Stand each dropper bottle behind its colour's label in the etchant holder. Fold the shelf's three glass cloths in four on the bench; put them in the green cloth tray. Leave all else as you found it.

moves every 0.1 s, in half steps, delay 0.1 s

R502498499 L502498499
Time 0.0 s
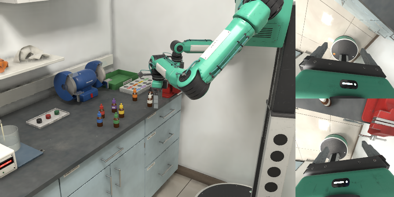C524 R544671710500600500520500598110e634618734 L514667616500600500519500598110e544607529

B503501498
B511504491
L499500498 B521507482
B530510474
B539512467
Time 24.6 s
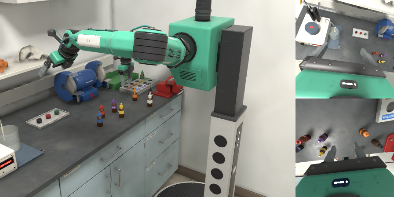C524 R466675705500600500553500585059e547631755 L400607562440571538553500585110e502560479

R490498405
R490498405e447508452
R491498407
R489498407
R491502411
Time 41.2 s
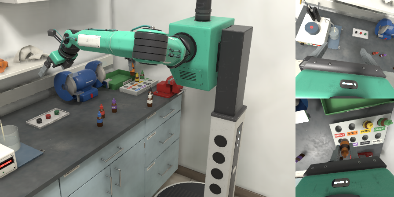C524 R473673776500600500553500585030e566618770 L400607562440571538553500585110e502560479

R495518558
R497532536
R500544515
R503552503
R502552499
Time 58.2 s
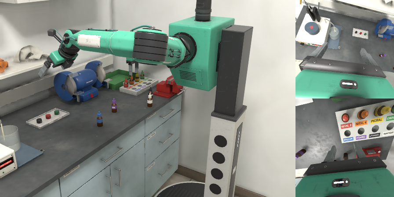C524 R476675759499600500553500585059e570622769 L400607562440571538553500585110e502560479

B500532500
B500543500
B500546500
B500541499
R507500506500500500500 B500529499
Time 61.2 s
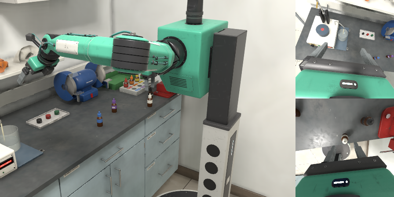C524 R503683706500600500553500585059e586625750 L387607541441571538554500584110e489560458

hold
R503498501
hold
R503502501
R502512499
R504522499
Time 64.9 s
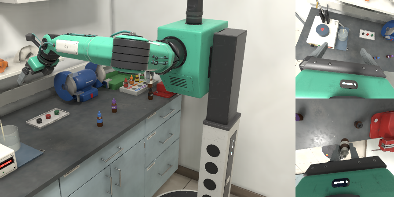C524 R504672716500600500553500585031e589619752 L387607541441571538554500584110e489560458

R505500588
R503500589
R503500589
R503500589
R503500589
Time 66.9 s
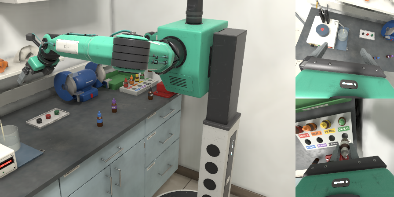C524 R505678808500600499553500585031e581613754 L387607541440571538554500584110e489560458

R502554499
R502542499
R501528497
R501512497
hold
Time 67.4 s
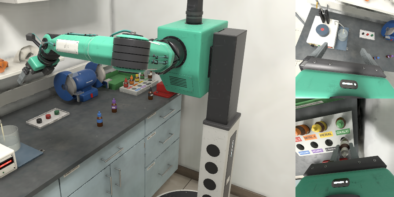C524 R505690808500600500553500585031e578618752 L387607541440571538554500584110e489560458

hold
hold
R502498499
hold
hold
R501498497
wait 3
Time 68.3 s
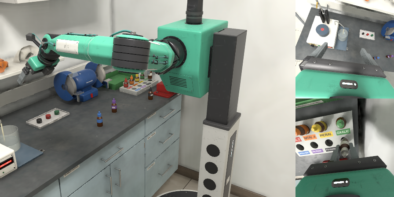C524 R505691808500600500553500585031e578619752 L387607541440571538554500584110e489560458

R501502497
R503508497
R503516497
R504522499
R502526499
R501528497
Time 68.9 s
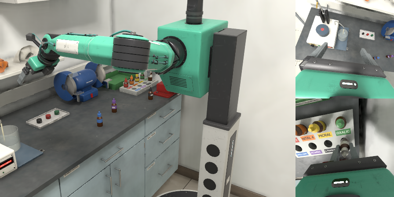C524 R505694807500600500553500585031e578620752 L387607541440571538554500584110e489560458

R501522497
R502512499
R502504499
hold
hold
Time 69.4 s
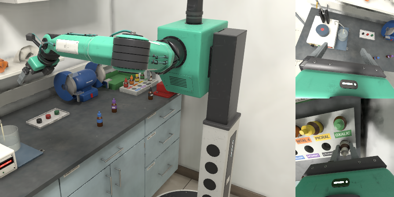C524 R505700807500600500553500585031e576622751 L387607541440571538554500584110e489560458

R502500499500500500519
hold
hold
hold
hold
hold
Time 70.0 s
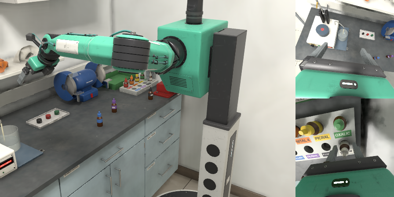C524 R505700807500600500553500585050e576623751 L387607541440571538554500584110e489560458

hold
R502482499
R502462499e507480508
R502442499
R501432497
R500430496
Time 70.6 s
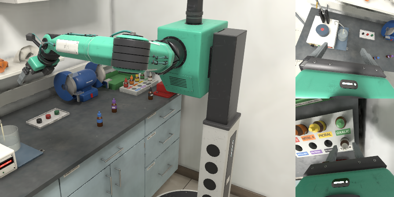C524 R505691807500600500553500585050e578619752 L387607541440571538554500584110e489560458

R502436488
R502450467
R502468441500500500503
R503484421
R501492409
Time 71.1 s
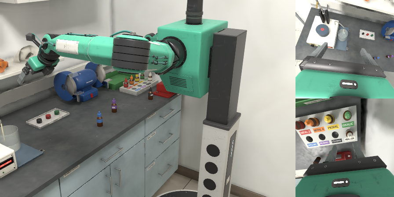C524 R505678798500600501553499585053e586614753 L387607541440571538554500584110e489560458

R499496406e532492498
R501496405498500501503
R501496405
R501498405
R501496405
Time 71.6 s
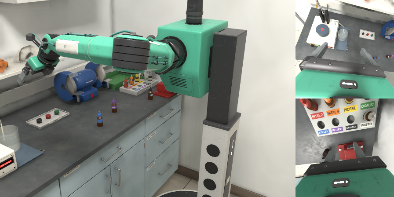C524 R505677772500600501553500585056e596612753 L387607541440571538554500584110e489560458

R501496405
R499496406
R500496408498500501504
R502498407
R502504413
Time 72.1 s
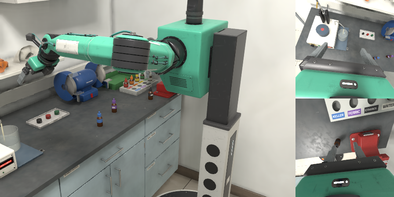C524 R505676746500600500553500585060e598613752 L387607541440571538554500584110e489560458

R500520440e485510500
R501536470
R502536488
R503528497
R504514499
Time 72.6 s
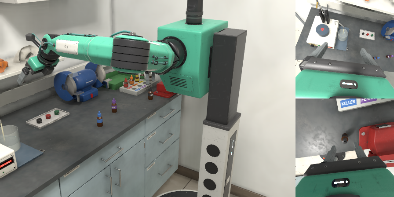C524 R505683735500600500553500585060e596616752 L387607541441571538554500584110e489560458

hold
hold
hold
R500512500
R500524500500500500497
R502538499
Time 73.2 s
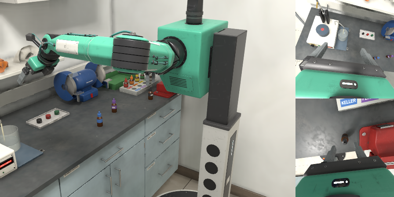C524 R505685735500600500553500585060e596617751 L387607541440571538554500584110e489560458

R504548500500500500497
R503554501
R502552499
R501540497
R502526499
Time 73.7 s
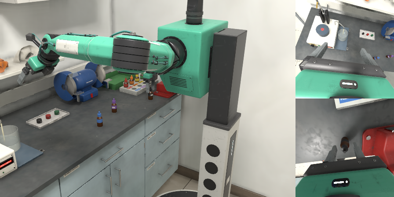C524 R505699735500600499553500585054e594623750 L387607541441571538554500584110e489560458

R502514499
hold
hold
hold
R503498501500500500469
hold
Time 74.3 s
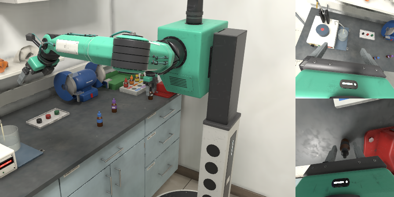C524 R505703735500600500553500585054e594624749 L387607541440571538554500584110e489560458

R502498499
hold
hold
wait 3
R502478499
R502456499
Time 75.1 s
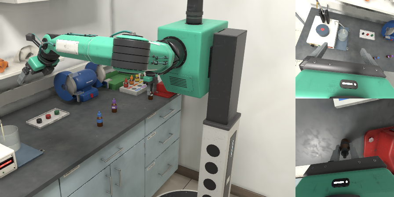C524 R505703735500600500553500585031e594624749 L387607541440571538554500584110e489560458

R503436501
R503422501
R500416500
R501418502
R501428513e499470509
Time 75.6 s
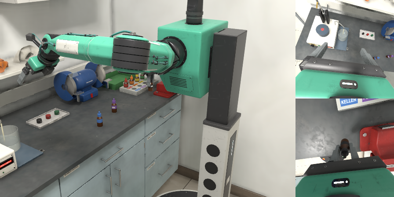C524 R505685735500600500553500585031e596618751 L387607541440571538554500584110e489560458

R500444526
R494466550
R491484570
R489496582
R489500586
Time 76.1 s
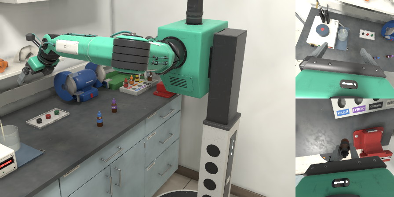C524 R503672745500600499553501585031e596612753 L387607541440571538554500584110e489560458

R489500586503500501500
R488500584
R488500584
R489500586
R487500587
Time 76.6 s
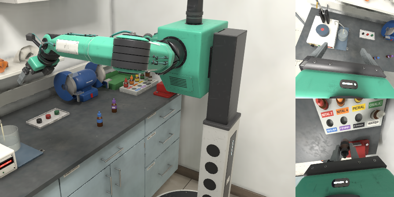C524 R500672769500600499553501585031e591613753 L387607541440571538554500584110e489560458

R488502584
R490510573
R492520557e464500501
R496534534e472504500
R500544515e481516497
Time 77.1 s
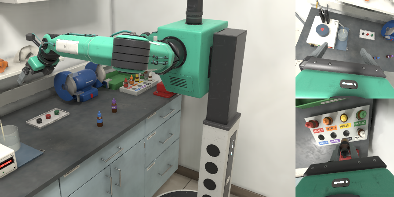C524 R496675791500600499553501585031e582614754 L387607541440571538554500584110e489560458

R501552504
R500552500
R502542499
R501528497
hold
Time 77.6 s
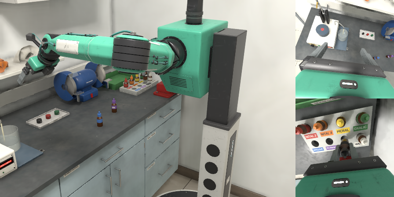C524 R496689793500600500553500585031e579619752 L387607541440571538554500584110e489560458

R502502499
hold
hold
R499502498
R499508498
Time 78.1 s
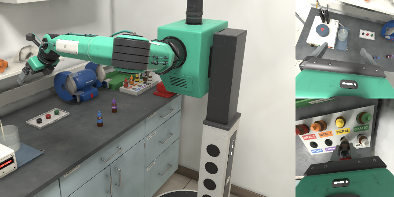C524 R496691793500600500553500585031e579620752 L387607541440571538554500584110e489560458

R499516498
R499522498
R501528497
R502528499
R502522499
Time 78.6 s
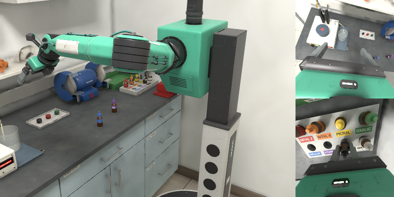C524 R496697793500600500553500585031e577622751 L387607541440571538554500584110e489560458

R502512499
R502504499
R502500499
hold
hold
R502500499500500500519
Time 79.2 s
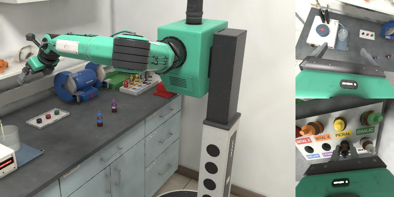C524 R496700793500600500553500585031e576624750 L387607541440571538554500584110e489560458

hold
R501500497
hold
hold
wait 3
R502480499
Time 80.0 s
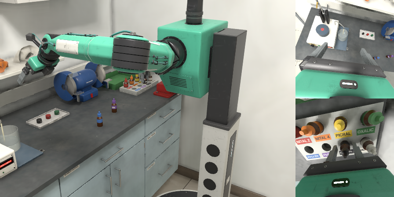C524 R495700793500600500553500585050e576624750 L387607541440571538554500584110e489560458

R502460499
R503442501
R502430499
R500428496
R496434489e501474508
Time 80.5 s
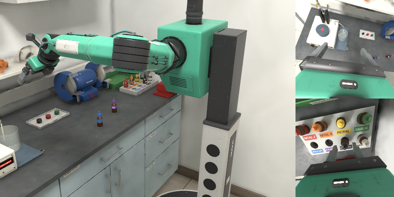C524 R495689793500600500553500585050e578620752 L387607541440571538554500584110e489560458

R483450468e496480506
R470468445500500500504
R461484429
R457490420
R456494416
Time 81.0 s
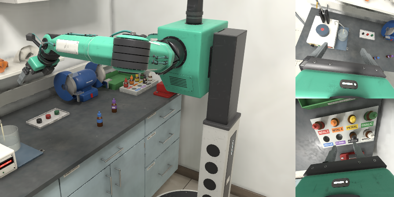C524 R489677782500600501553500585054e578616753 L387607541440571538554500584110e489560458

R456494416498500501503
R455494414
R460494415e461508494
R462496414
R462496414500500500500
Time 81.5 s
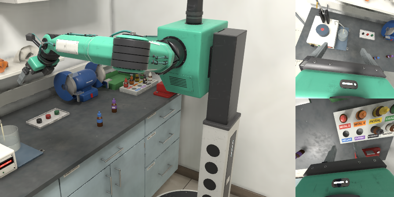C524 R477676758500600500553500585057e570619751 L387607541441571538554500584110e489560458

R463496413
R467496412500500500503
R469498411
R469498411e453512484
R469498411
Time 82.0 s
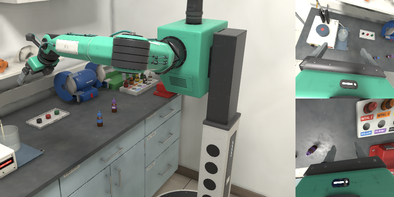C524 R466676733500600501554499584060e558624747 L387607541441571538554500584110e489560458

R471498410
R471498410
R472498412
R471498410
R471498410
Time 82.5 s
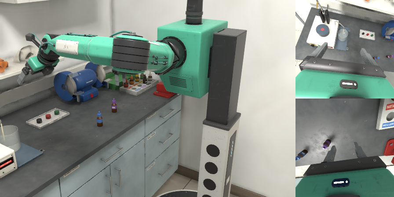C524 R457675708500600501554499584060e544628741 L387607541441571538554500584110e489560458

R472500412e443508465
R474504418
R483520442498500501500
R494536468
R497536488
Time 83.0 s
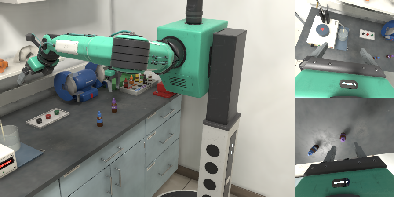C524 R450678686500600500553500585060e530632731 L387607541441571538554500584110e489559458

R501528497
R503516501
hold
hold
hold
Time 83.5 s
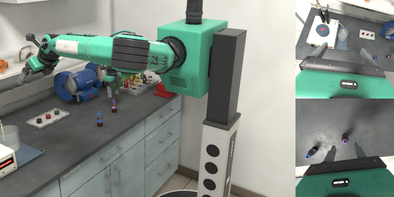C524 R449684684500600500553500585060e530635729 L387607541441571538554500584110e489559458

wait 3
R504498500
hold
R503498501
hold
hold
R503510501
R503524503500500500497
R503538503
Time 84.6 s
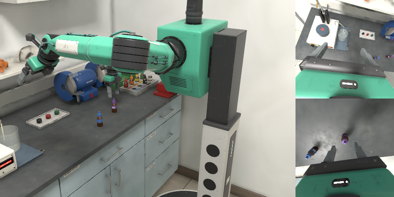C524 R449685685500600500553500585060e531635729 L387607541441571538554500584110e489560458

R501548502500500500497
R503552501
R503552501
R502542499
R503526501
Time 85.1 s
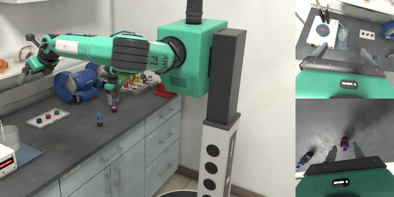C524 R449699685501600500553500585054e532641727 L387607541441571538554500584110e489560458

R503512501
hold
hold
hold
R502498499500500500469
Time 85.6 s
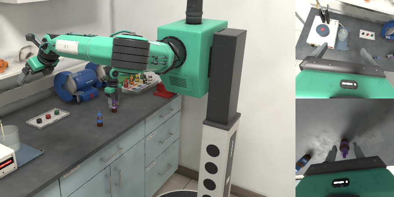C524 R449702685500600500553500585054e533642726 L387607541441571538554500584110e489560458

Re497494503
hold
hold
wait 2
R503478501
R503454501
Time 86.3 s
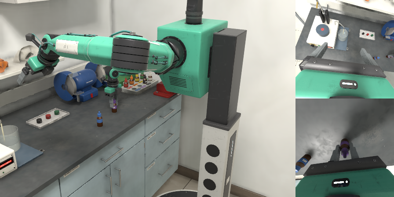C524 R449702685501600500553500585031e532642726 L387607541441571538554500584110e489560458

R503430501
R503416501e490466519
R503412501e488462518
R504414505e489464515
R510428520500500500500
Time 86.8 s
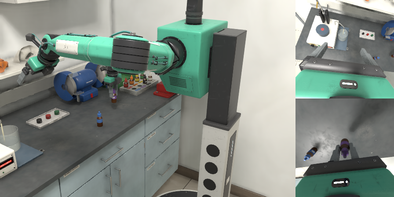C524 R449684685500600500553500585031e530635730 L387607541441571538554500584110e489560458

R516446539
R523468564
R531488583
R534498592
R535500594
